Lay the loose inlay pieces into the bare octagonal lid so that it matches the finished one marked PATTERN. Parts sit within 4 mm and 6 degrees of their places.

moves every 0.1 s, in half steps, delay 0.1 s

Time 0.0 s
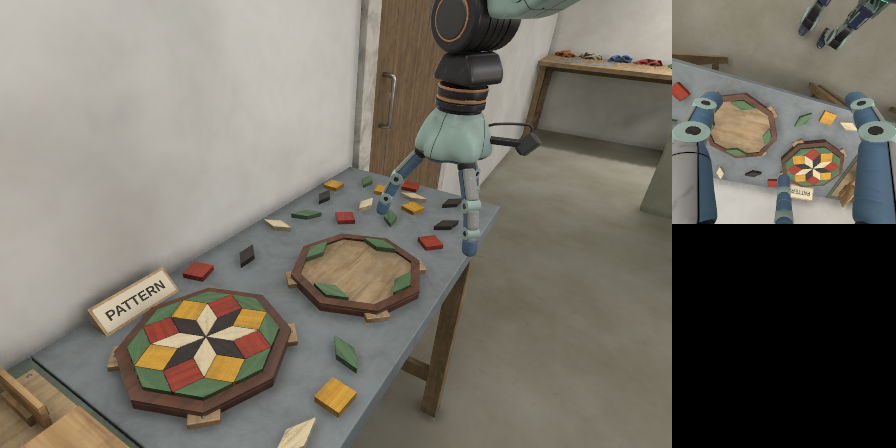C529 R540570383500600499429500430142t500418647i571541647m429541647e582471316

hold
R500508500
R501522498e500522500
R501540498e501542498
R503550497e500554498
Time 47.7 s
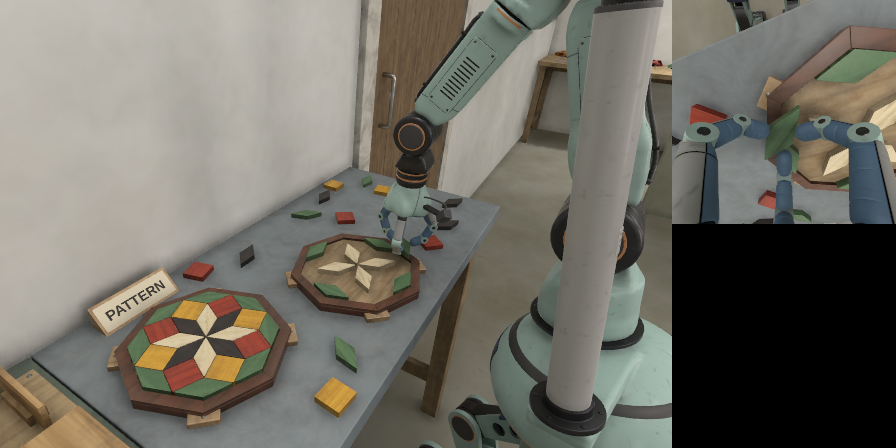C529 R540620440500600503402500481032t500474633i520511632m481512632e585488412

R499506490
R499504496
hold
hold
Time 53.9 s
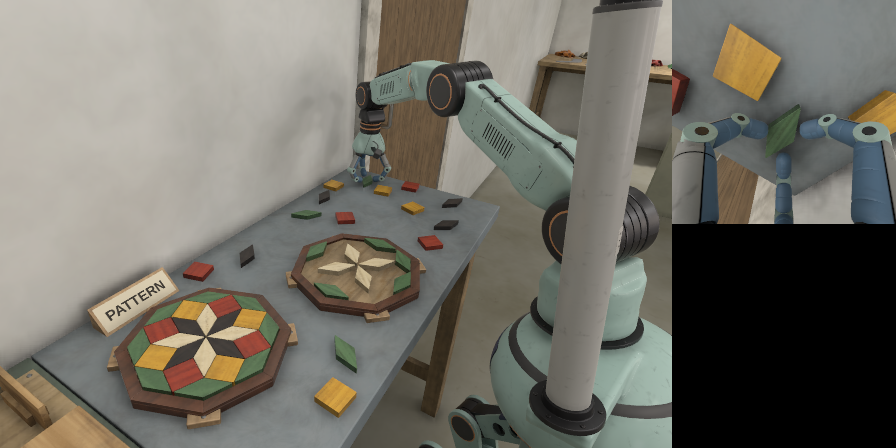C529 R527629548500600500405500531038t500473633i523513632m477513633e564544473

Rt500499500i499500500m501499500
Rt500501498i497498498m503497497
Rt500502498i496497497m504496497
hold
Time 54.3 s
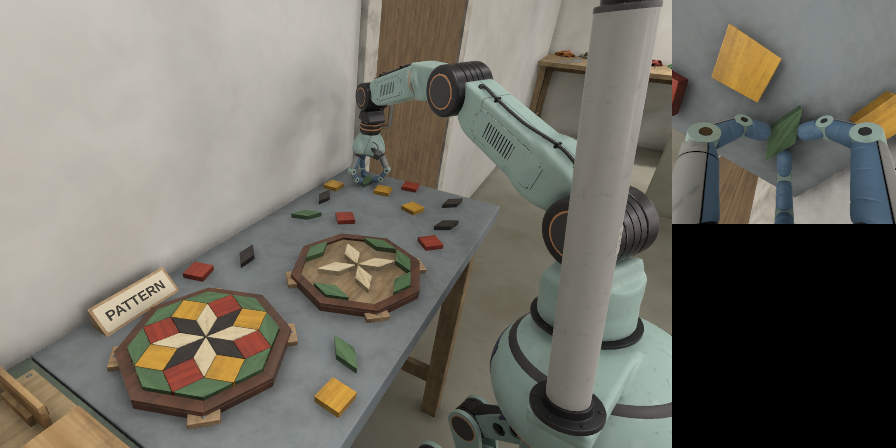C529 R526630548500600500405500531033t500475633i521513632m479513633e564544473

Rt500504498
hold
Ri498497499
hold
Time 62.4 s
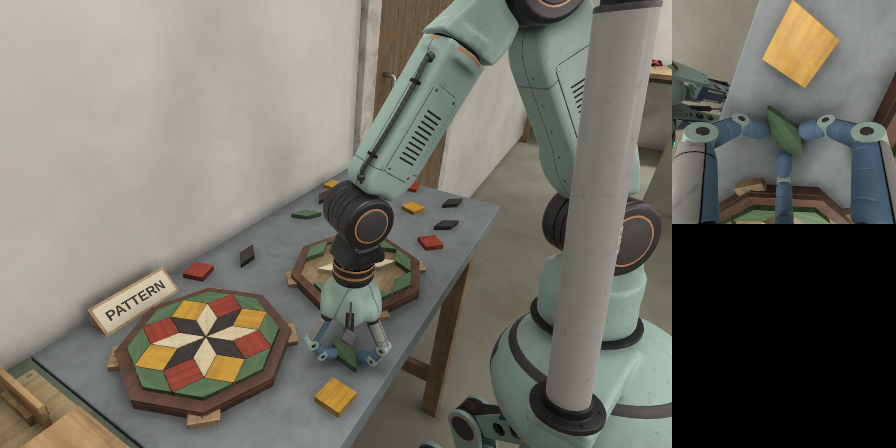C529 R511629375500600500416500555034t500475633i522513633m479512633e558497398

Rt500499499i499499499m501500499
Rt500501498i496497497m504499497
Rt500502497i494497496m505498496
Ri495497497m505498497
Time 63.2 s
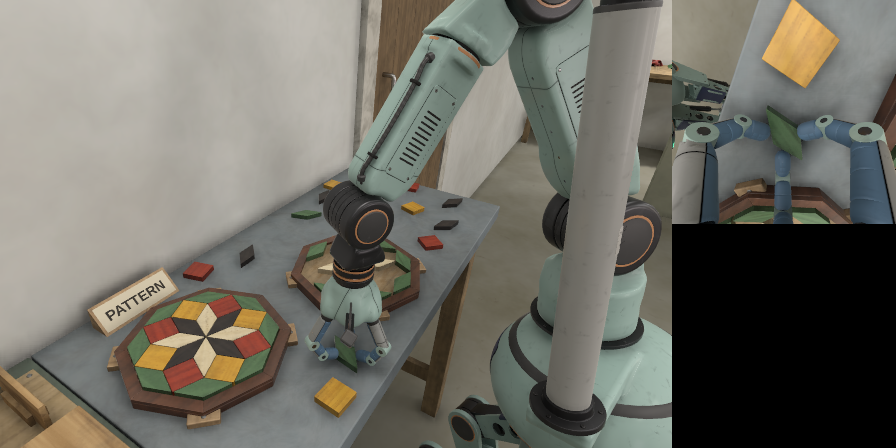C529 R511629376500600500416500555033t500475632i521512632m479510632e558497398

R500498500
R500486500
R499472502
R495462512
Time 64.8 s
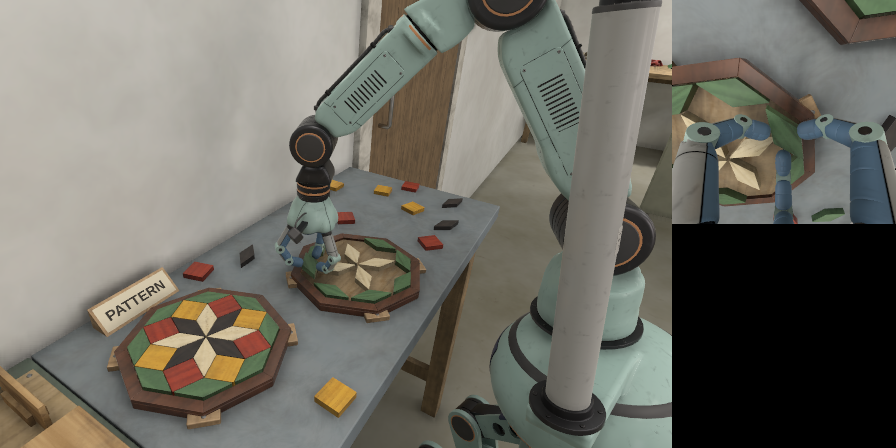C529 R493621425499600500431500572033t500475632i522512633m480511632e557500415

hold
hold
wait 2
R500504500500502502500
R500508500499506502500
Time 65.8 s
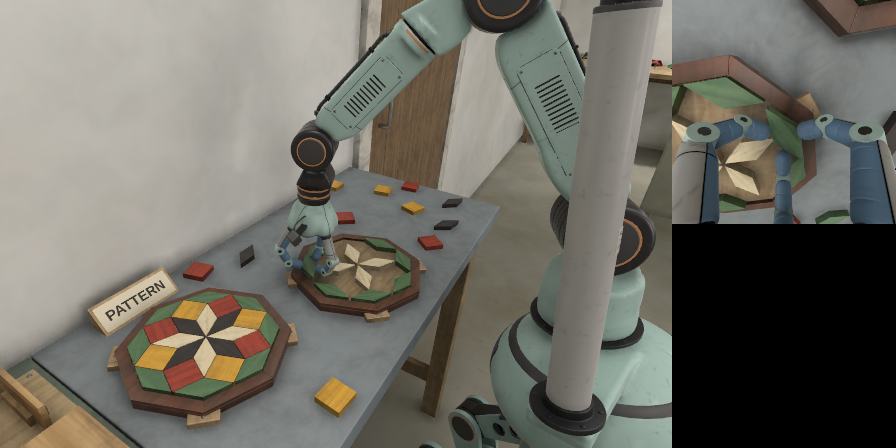C529 R493624425498600500433499574033t500475632i522512633m480511632e556501415

R498512500
R498506500
hold
hold
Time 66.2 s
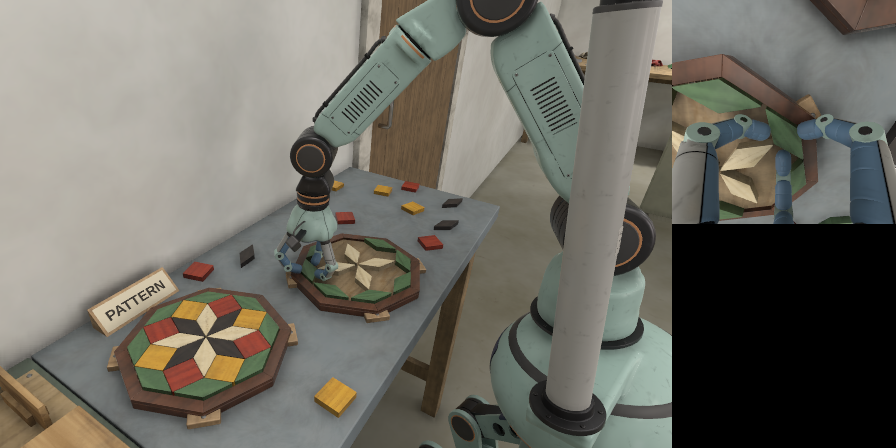C529 R493626425498600500433499574033t500475632i522512633m480511632e555502416

Rt500501499i497498498m502501499
Rt500500501i499500500m501500500
Rt500498500i502501500m498501500
Rt500495500i504502500m496502500
Rt500493500i507504501m492505500
Ri505503500
hold
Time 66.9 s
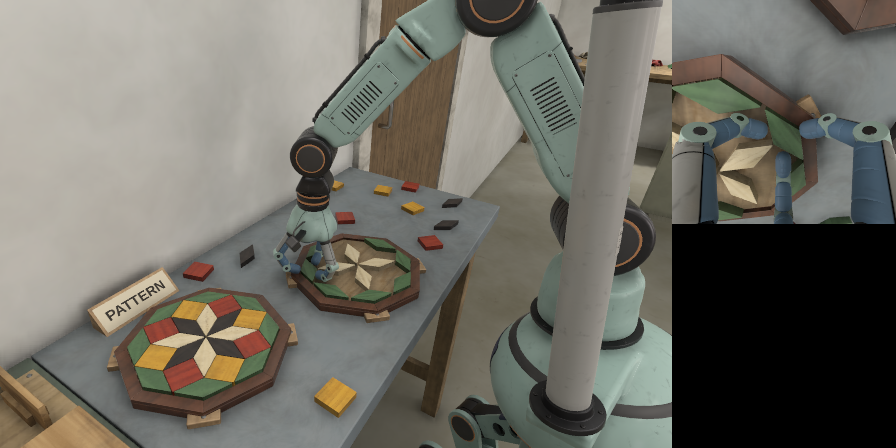C529 R493626425498600500433499574041t500471633i525514633m477513632e555502416

Ri500501500
R500496500
R500488500
R500480506500498500500
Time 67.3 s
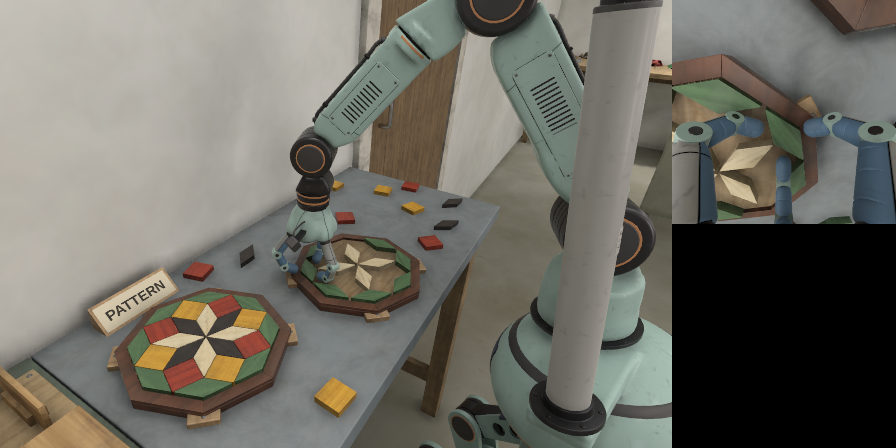C529 R493626425498600500433499574049t500468633i528516633m472516632e555502416

R499472519500496500500
R496472549500490500500
R491478585500482500500
R489486610501478498500
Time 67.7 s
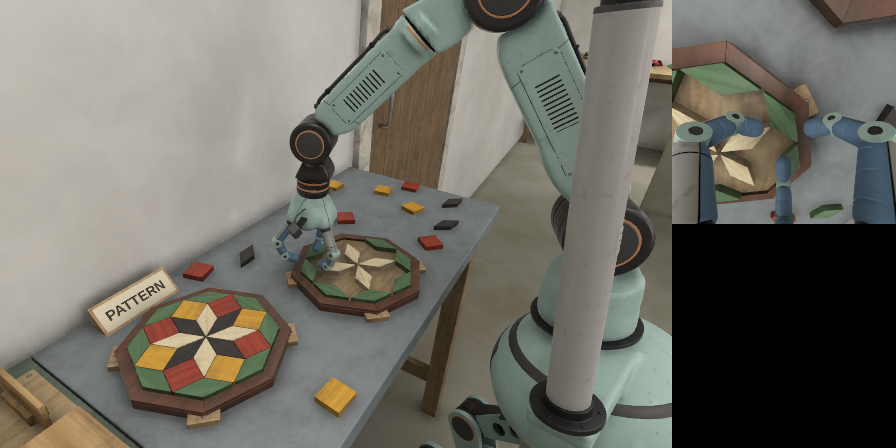C529 R492621430498600500430499571049t500468633i528516633m472516632e557501417

R489490618501476498500
R489494618502474500500
R489498620502474500500
R487504621502474500500
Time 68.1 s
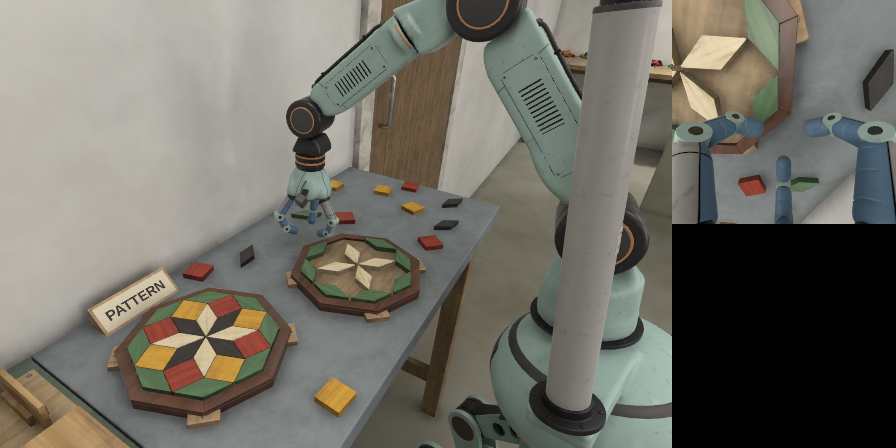C529 R489618458499600499417500555049t500468633i528516633m472516632e554507429

R487512619502474500500
R489520610502478500500
R492528597502480500500
R493532570502484500500
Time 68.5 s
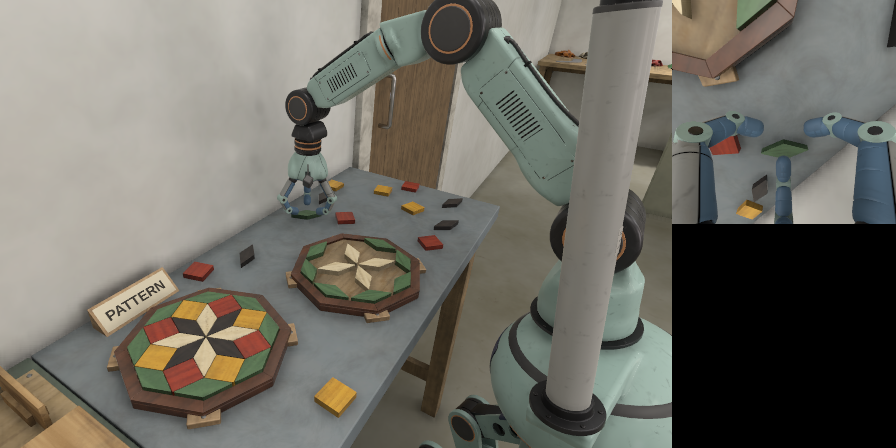C529 R487620480500600499409500541049t500468633i528516633m472516632e550515438

R495528538
R498518515502496501500
R499510504
hold
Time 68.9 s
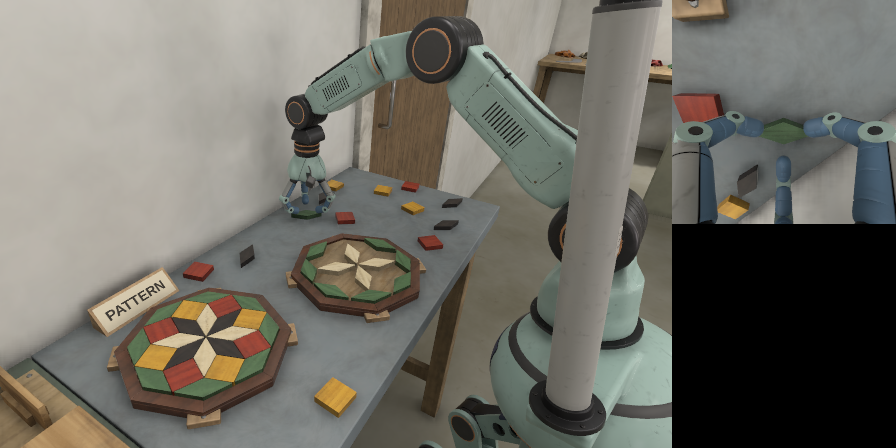C529 R486626490500600499406500534049t500468633i528516633m472516632e547523444

hold
hold
hold
R500508500500502500500t500505500i495497500m505498500
R500514500
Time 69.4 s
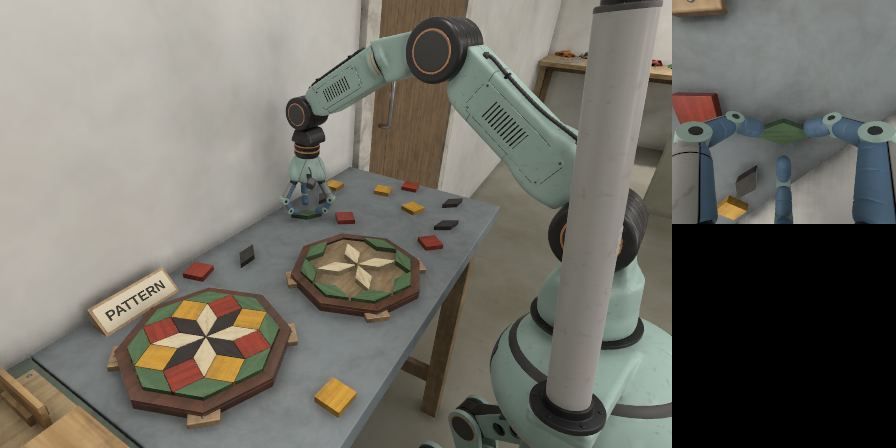C529 R486627490500600500406500534049t500468633i528516633m472516632e547523444

R500514500500502500500
R500510500t500507500i495497500m504498500
R500506500i495498500m504498500
Rt500505500i495497500m504498500
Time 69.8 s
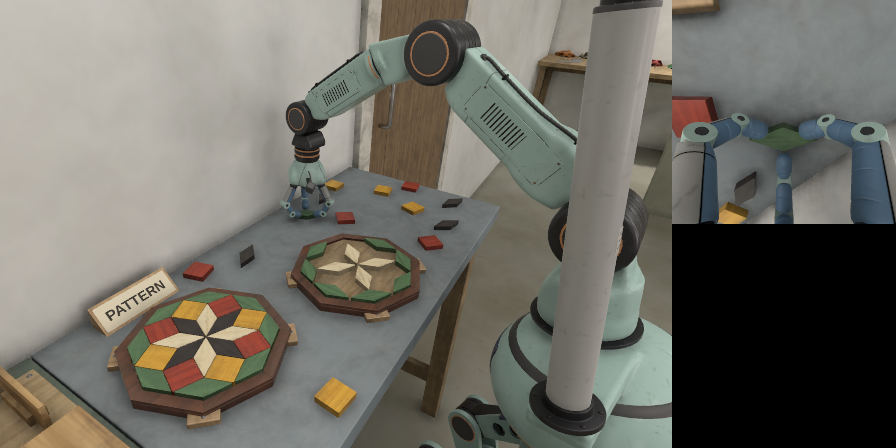C529 R486629490500600500406500535037t500473633i522513633m477514632e546524444

Rt500500499i498499500m501499500
Ri497499498m503498499
R500502500t500502498i495498497m505497497
hold
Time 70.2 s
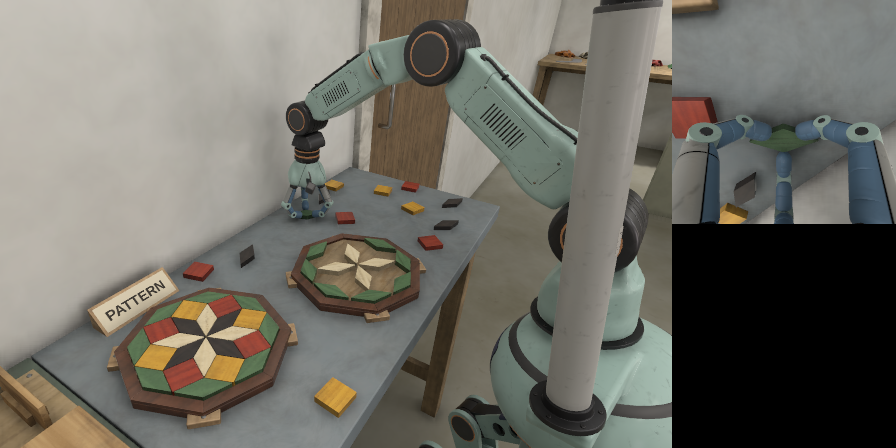C529 R486629490500600500406500535032t500476632i520511633m478513633e546524444

Rt500502499i495498497
hold
hold
R500486500
R501470498
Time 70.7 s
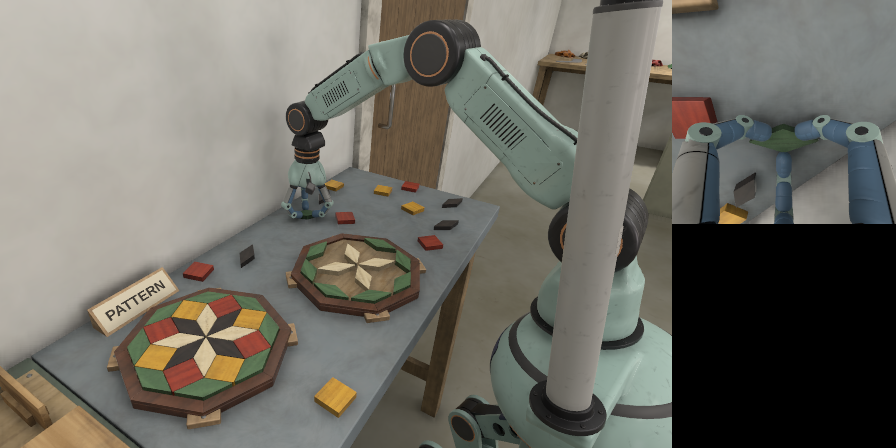C529 R486628490500600500406500535032t500477632i520510632m478513633e546523444

R507458488i495500498
R519458470500498500500
R542466440
R562476410500496500500
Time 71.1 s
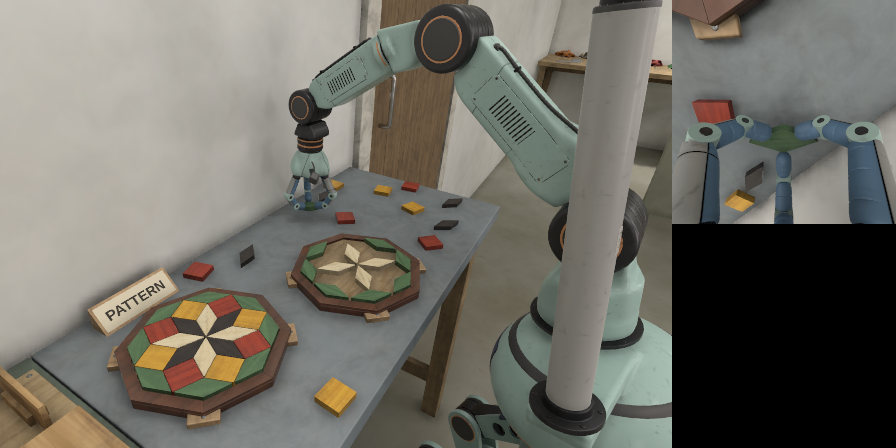C529 R489621485500600500406500534032t500477632i520510632m478513633e549518441

R570488393500494498500
R571498391500494498500
R564506403
R553512423498496499500
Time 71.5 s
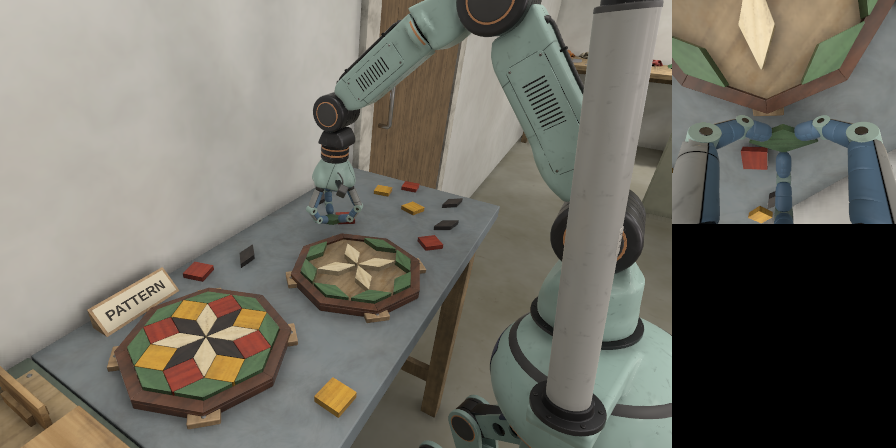C529 R506619461499600501405499531032t500477632i520510632m478513633e563500426

R533512450
R516510475
R506506490
R501504498
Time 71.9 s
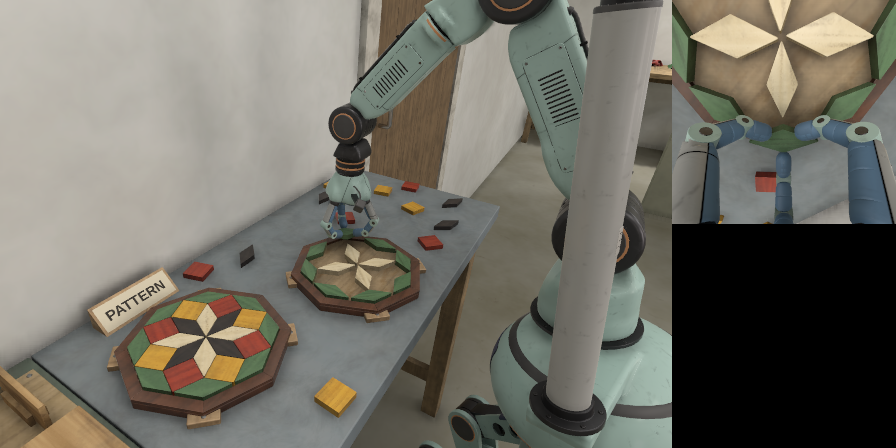C529 R511621454500600500404500530032t500477632i520510632m478513633e566498424

Ri495501498
hold
hold
R500504500
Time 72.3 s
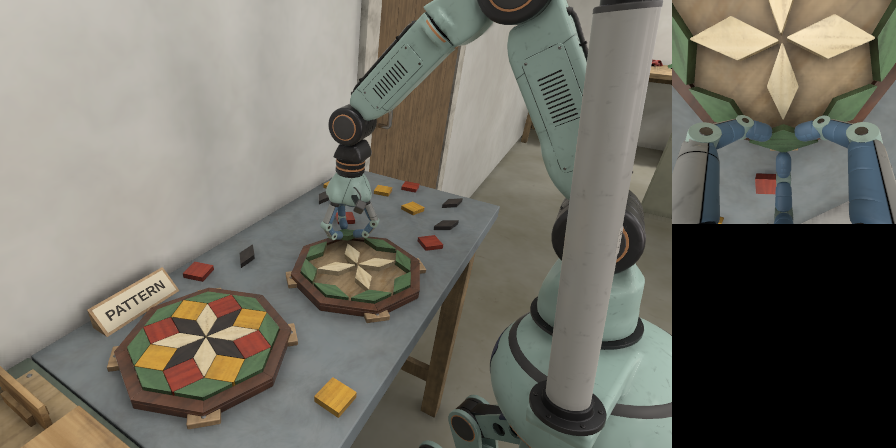C529 R511621454500600500404500529032t500477632i519511632m477513633e565498424

R500506498t500500499i497501500m504498498
R498508499500502500500
R498510500m505498498
R500514500t500501500i498500499
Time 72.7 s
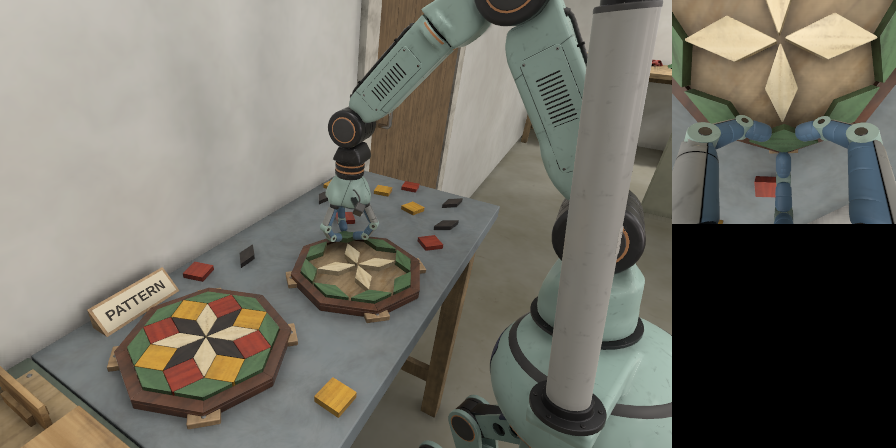C529 R510623453500600500405500530030t500477631i518512633m479512632e564499424

R500516502t500502500i497497498m504498499
R500512502t500502500
Rt500502500i497497499m502499501
R502508500t500502500m501499501
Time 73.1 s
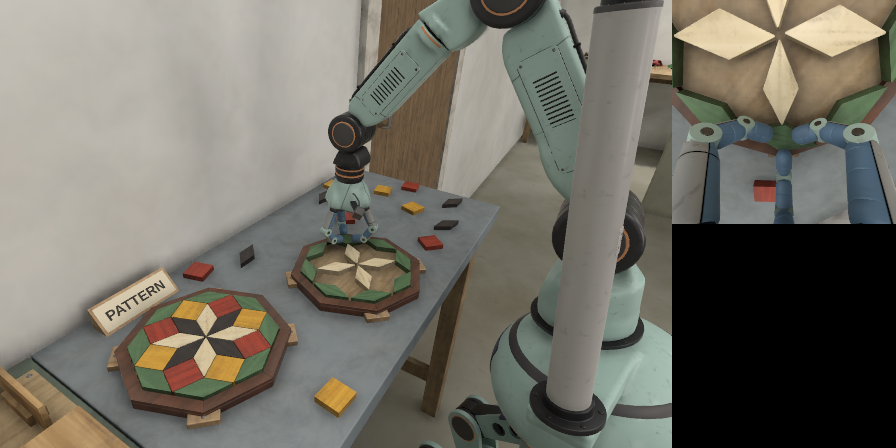C529 R510625454500600500405500530022t500479631i515508630m484509629e563500425

Rt500502500i498499500m501499501
R500500500500500500500t500503500i498499500
Rm501499501
Rt500502500i498499500m502499501
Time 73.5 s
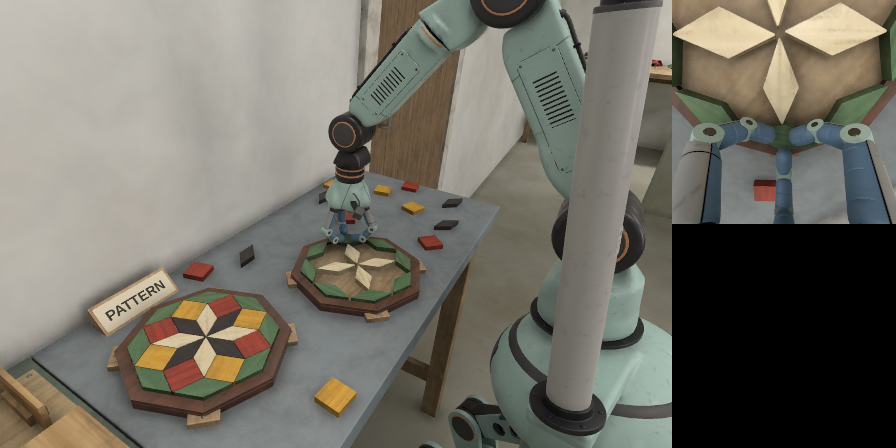C529 R510625454500600500405499530018t500482631i513507630m485508629e564500425

Rt500502500i498499500
Ri498499500m502499501
Rt500502500i498499500
Rt500502499i498499500m502499500
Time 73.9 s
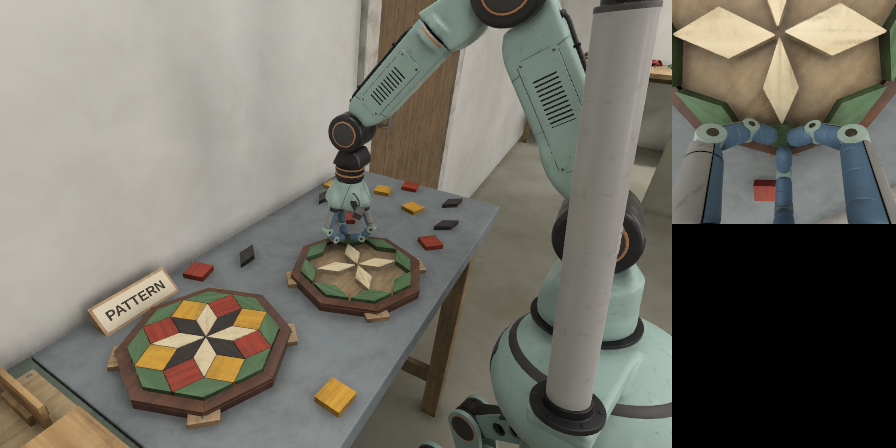C529 R510625454500600500405500530014t500483631i511506630m487507630e564500425

Rt500502499
Rt500502499i498499500m502499500
Rt500502500
hold
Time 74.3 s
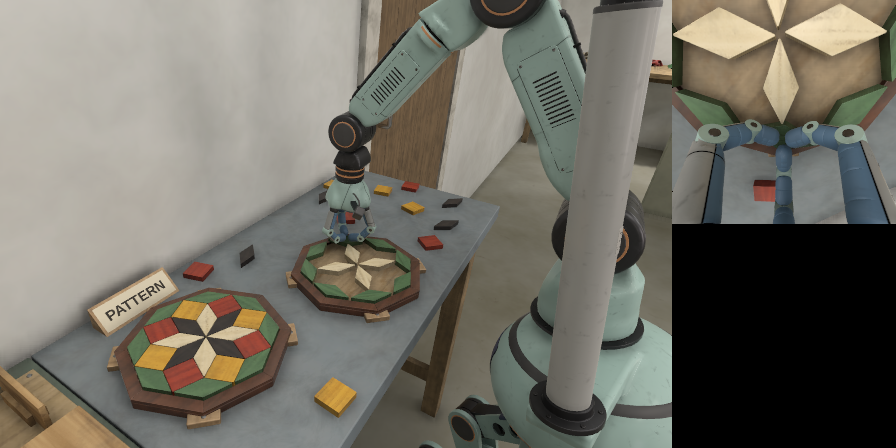C529 R510625454500600500405500530009t500486630i509505630m489506629e564500425

R500498500
R500488500t500496501i504503502m496502502
R500480500t500489502i512507503m490506503
R500482500t500486502i515509503m487508503
R498490500t500489501i513507501m489507502
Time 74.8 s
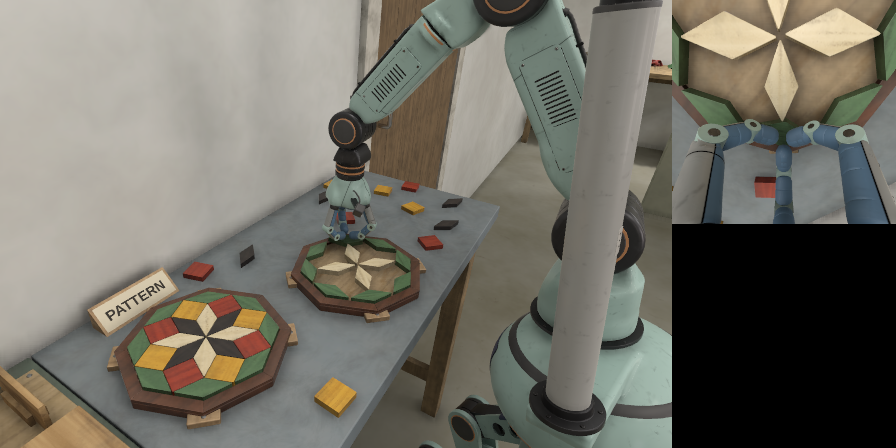C529 R510623454500600500405500530016t500482632i512507631m486508631e565499424

R498496500
R500496500
Ri501501500
R500500500500500498500
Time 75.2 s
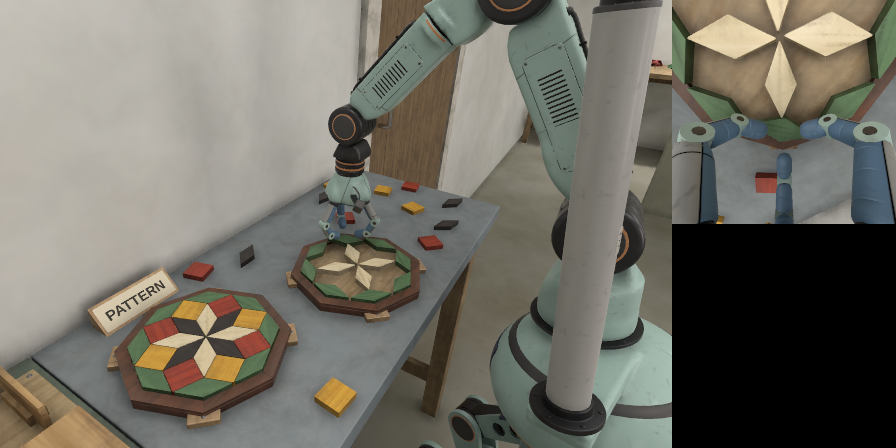C529 R510621454500600500405500530041t500472633i524514632m476514633e566498424

hold
hold
hold
R515500517511500487500
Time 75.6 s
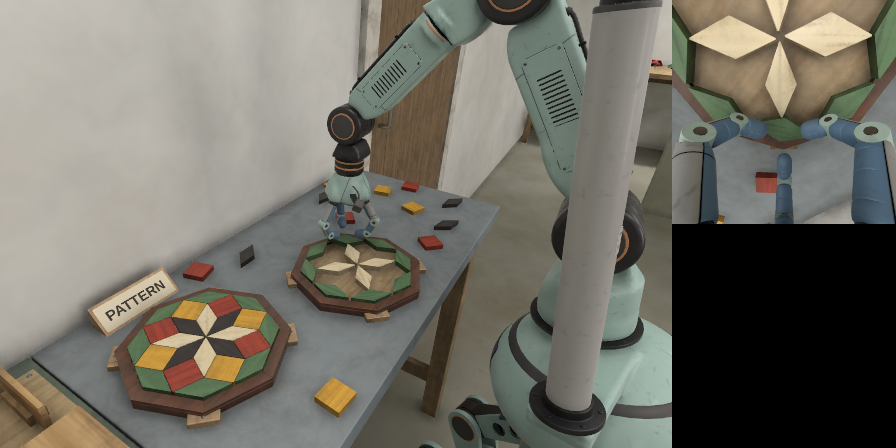C529 R510621454501600500405501530041t500471633i525514632m475515633e565498424

R526500530523500476500
R520504524518500481500
R506506509508500492500
R502506501
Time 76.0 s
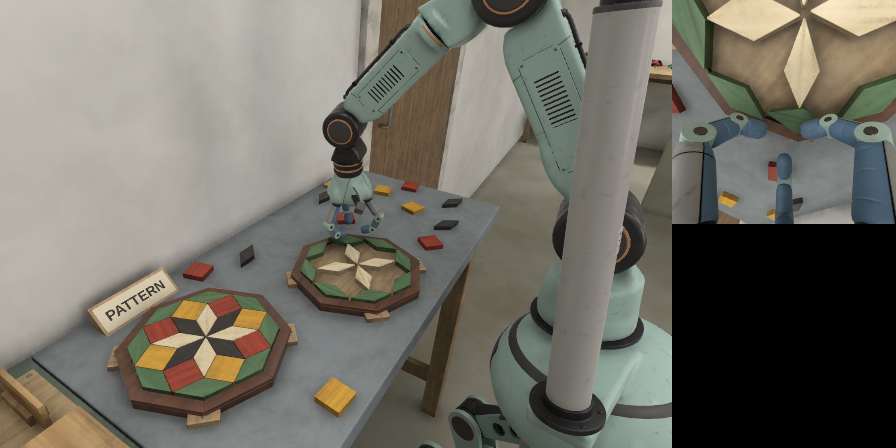C529 R514622459512599511405508531041t500471633i525514632m475515633e563500424

hold
R500500500
hold
hold
R500504500
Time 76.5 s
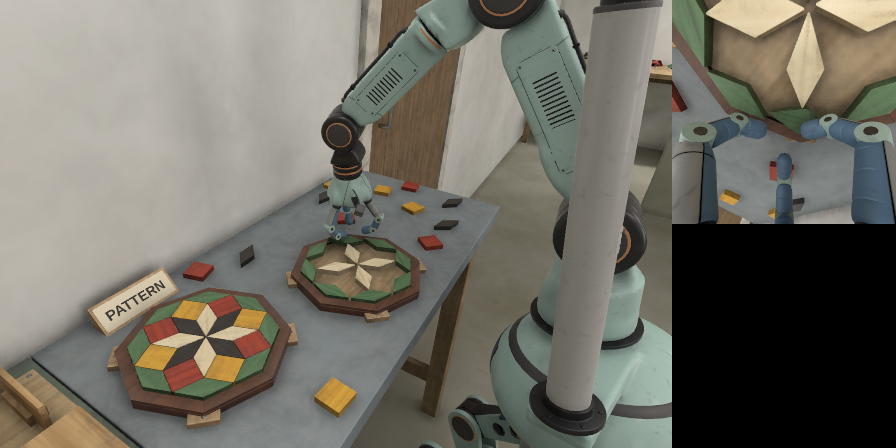C529 R514622459513598512405509531041t500471633i525514632m475515633e562500424

R500510500
R500510500
R500508500
hold
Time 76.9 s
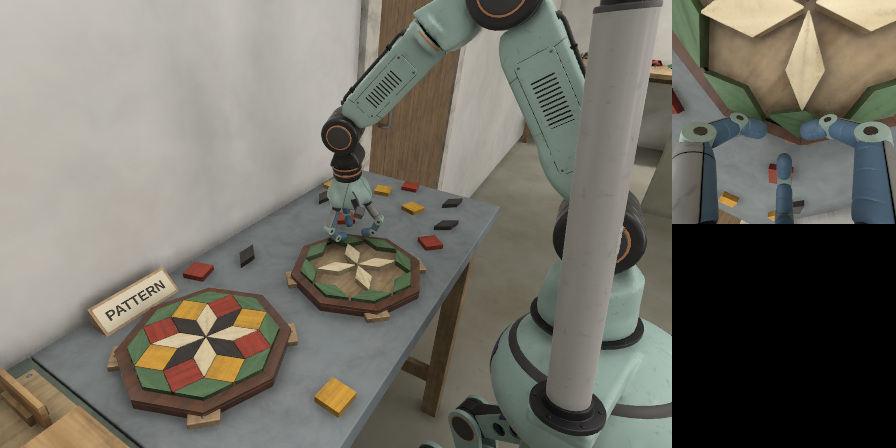C529 R514623459513599511405509531041t500471633i524514631m475515633e562500424

Ri501501502
Ri502501503
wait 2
R500494500i503502504
R500484500498500500500
R500482502493500506500i502501502
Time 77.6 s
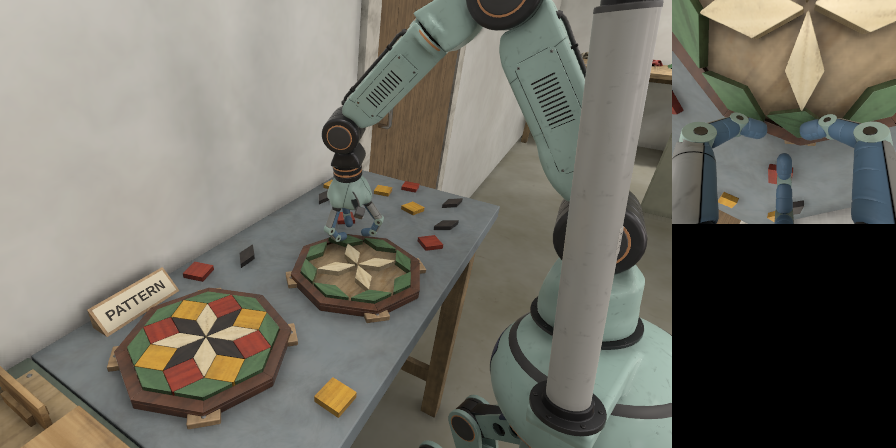C529 R514623459513599511405509531041t500471633i524514633m475515633e562500424

R503486503489500513500i499500499
R502490501487500516500i499499498
R502492501487500514500
R500496502492500508500
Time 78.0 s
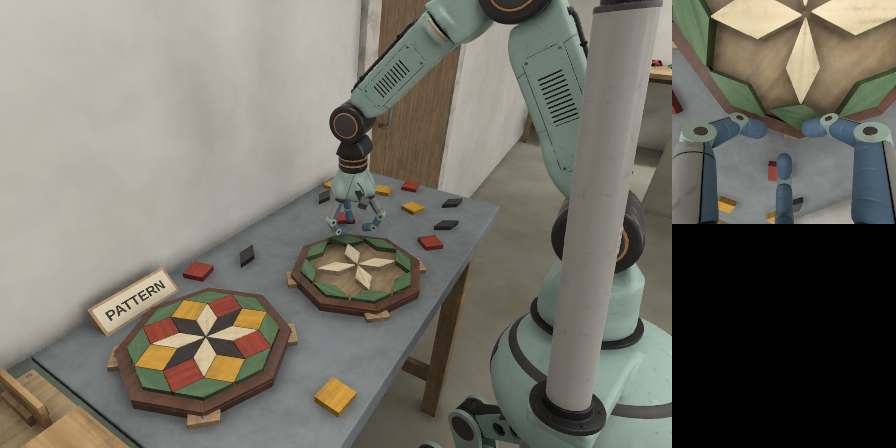C529 R514620459505600504405503530042t500471633i525515634m475515633e566498424

R500498502495500505500
hold
hold
hold
